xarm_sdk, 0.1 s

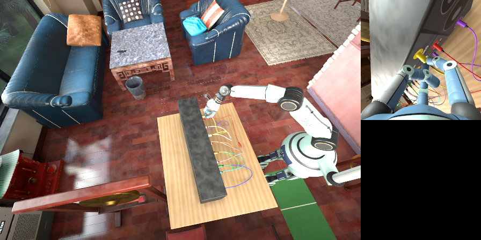R 662 -282 234, 56 17 -81, -82 -7 -57, 28, tips 0 28 102, 10 17 147, -8 16 148. Base. Camera 785 353 1254, 5 -51 -86, -99 6 -9
arm.set_servo_cartesian([662.2, -282.1, 234.5, -144.8, 5.6, -81.2])
arm.set_gripper_position(167)
arm.move_thumb(0.0, 28.3, 102.3)
arm.move_index(10.0, 16.5, 146.7)
arm.move_middle(-7.9, 16.3, 148.2)
base.move(0.0, 0.0, 0.0)

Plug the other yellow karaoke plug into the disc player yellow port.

arm.set_servo_cartesian([665.5, -282.2, 231.4, -144.3, 5.5, -81.2])
arm.set_gripper_position(157)
arm.move_thumb(0.0, 28.4, 102.2)
arm.move_index(14.0, 17.5, 147.7)
arm.move_middle(-7.9, 7.3, 146.2)
base.move(-0.1, 0.0, 0.0)
